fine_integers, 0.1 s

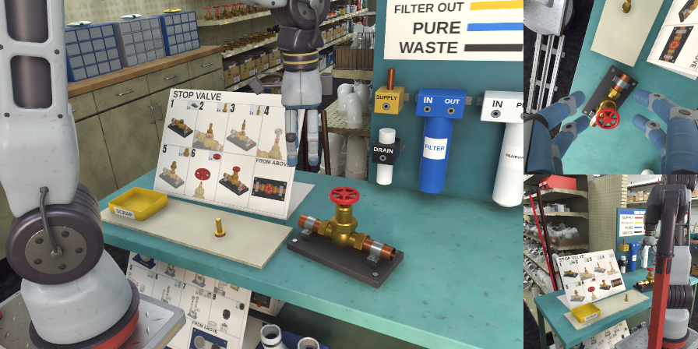R 649 -261 233, 0 1 -100, 93 37 1, 61, tips 18 -40 147, 18 37 147, -18 37 147, -18 -37 147. Camera 21 -535 514, 78 46 -43, 47 -88 -7
64884,-26105,23286,17602,26020,108,6061,1842,-3955,14692,1842,3706,14678,-1842,3706,14678,-1842,-3703,14675

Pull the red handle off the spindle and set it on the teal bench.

65668,-29568,22386,19695,24472,-29,6110,1842,-3792,14665,1842,3897,14700,-1842,3807,14686,-1842,-3888,14702
